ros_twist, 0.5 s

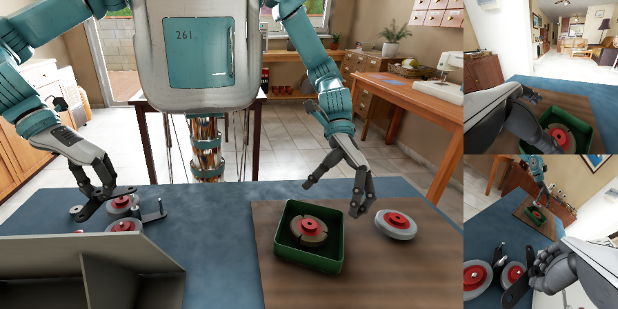R 479 -227 143, 0 0 -100, 42 91 0, 19, tips 15 30 124, 24 65 125, 7 63 125. L 531 234 114, 32 -55 -77, -87 -50 0, 95, tips 15 9 124, 24 -102 126, 7 -102 125. Base. Camera 904 -17 437, -87 12 -48, 14 99 -1

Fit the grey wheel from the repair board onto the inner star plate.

right_twist: {linear: {x: 0.000, y: 0.000, z: 0.000}, angular: {x: 0.00, y: 0.00, z: 0.00}}
right_gripper: {position: 0.005}
right_thumb: {thumb_x: 0.000, thumb_y: -0.009, thumb_z: 0.002}
right_index: {index_x: 0.000, index_y: 0.006, index_z: 0.002}
right_middle: {middle_x: 0.000, middle_y: 0.006, middle_z: 0.004}
left_twist: {linear: {x: -0.035, y: 0.218, z: -0.008}, angular: {x: -0.24, y: -0.17, z: 0.24}}
left_gripper: {position: 0.094}
left_thumb: {thumb_x: 0.000, thumb_y: 0.000, thumb_z: 0.000}
left_index: {index_x: 0.000, index_y: 0.000, index_z: 0.000}
left_middle: {middle_x: 0.000, middle_y: 0.000, middle_z: 0.000}
cmd_vel: {linear: {x: 0.000, y: 0.000}, angular: {z: 0.000}}
